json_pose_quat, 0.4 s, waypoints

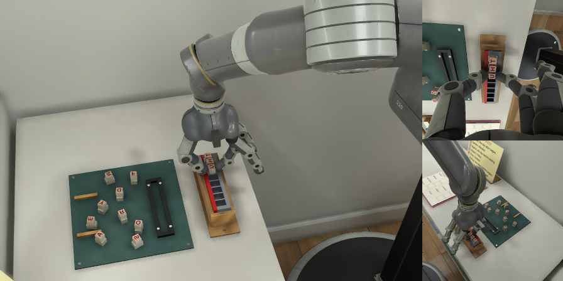R 466 -197 75, -4 1 -100, -99 12 4, 15, tips 0 -22 176, 30 96 176, 0 16 177, -30 95 176. Camera 749 579 1001, -24 -65 -72, -94 33 1
{"arm": {"position": [0.466, -0.197, 0.075], "rotation": [0.012, 0.662, -0.749, -0.015], "gripper": 0.015, "thumb": [0.000, -0.022, 0.176], "index": [0.030, 0.096, 0.176], "middle": [0.000, 0.016, 0.177], "ring": [-0.030, 0.095, 0.176]}}

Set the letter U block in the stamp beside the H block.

{"arm": {"position": [0.471, -0.196, 0.095], "rotation": [0.012, 0.682, -0.731, -0.015], "gripper": 0.020, "index": [0.030, 0.108, 0.170], "middle": [0.000, 0.020, 0.178], "ring": [-0.030, 0.107, 0.170]}}
